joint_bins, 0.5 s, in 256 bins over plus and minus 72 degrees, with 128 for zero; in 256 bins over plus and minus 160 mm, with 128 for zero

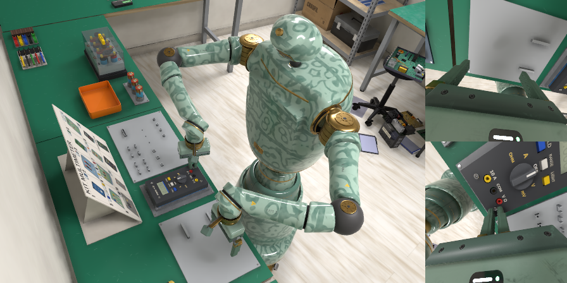R joints 98 22 -107 109 109 -88 40, 417 -60 862, 0 0 -100, 96 -28 0, 8. L joints 100 53 -97 102 120 -101 78, 497 278 927, 0 0 -100, -4 -100 0, 110. Torso joints 289. Base. Camera 880 688 1953, -40 -55 -73, -85 51 8

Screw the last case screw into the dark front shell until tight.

135 125 120 129 129 138 206 0 128 128 128 128 128 128 128 255 128 128 128 128
